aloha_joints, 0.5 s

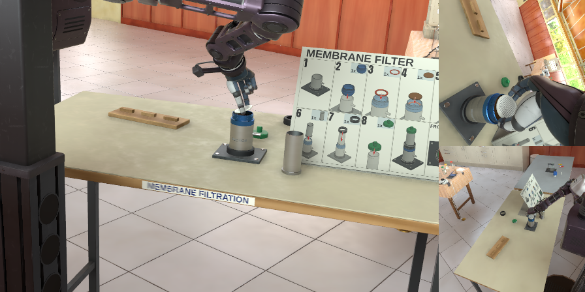R joints 72 73 -104 121 22 -54 54, 450 -297 927, 10 -33 -94, 96 29 0, 44, tips 13 10 105, 19 68 105, 5 66 106, -8 34 54, -18 33 49. Torso joints 743. Base. Camera -1000 -818 1342, 88 35 -32, 39 -92 5
[1.254, 1.273, -1.809, 2.109, 0.383, -0.940, 0.938, 0.55, 0.013, 0.010, 0.105, 0.019, 0.068, 0.105, 0.005, 0.066, 0.106, -0.008, 0.034, 0.054, -0.018, 0.033, 0.049, 0.743, 0.000, 0.000, 0.000]

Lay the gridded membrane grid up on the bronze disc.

[1.244, 1.265, -1.810, 2.108, 0.373, -0.943, 0.948, 0.52, 0.013, 0.012, 0.105, 0.019, 0.068, 0.105, 0.005, 0.065, 0.105, -0.009, 0.034, 0.054, -0.018, 0.033, 0.049, 0.743, 0.000, 0.000, 0.000]
